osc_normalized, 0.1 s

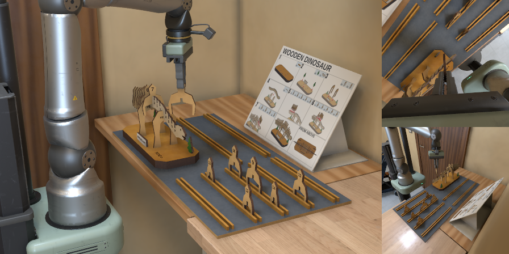R 388 114 257, 1 0 -100, -62 -78 0, 5. Base. Camera -283 -1441 750, 38 86 -34, 91 -42 -3

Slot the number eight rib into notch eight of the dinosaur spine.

[-0.002, 0.117, 0.004, 0.012, 0.004, 0.108, 1.00, 0.000, 0.000, 0.000]
